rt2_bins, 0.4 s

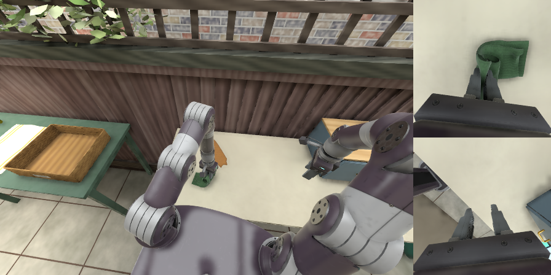R 400 -314 1102, 0 0 -100, 94 -34 0, 38. L 391 105 846, -13 -10 -99, 24 96 -13, 13. Base. Camera 17 19 1668, 61 17 -77, 27 -96 0

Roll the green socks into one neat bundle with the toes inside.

0 128 128 128 128 128 128 151 123 146 140 78 130 160 238 128 128 128
